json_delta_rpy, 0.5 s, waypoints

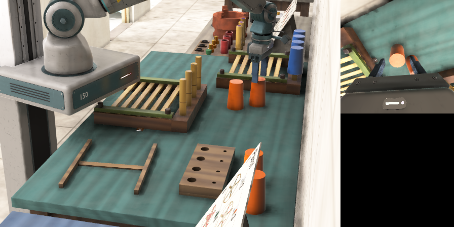R 459 515 887, 0 0 -100, 6 -100 0, 70. Base. Camera 1192 -1210 1542, -49 77 -40, 84 54 0

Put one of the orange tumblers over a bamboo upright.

{"arm": {"position": {"x": -0.3, "y": 0.1, "z": -25.8}, "rotation": {"roll": 0.0, "pitch": -0.1, "yaw": 0.3}}}
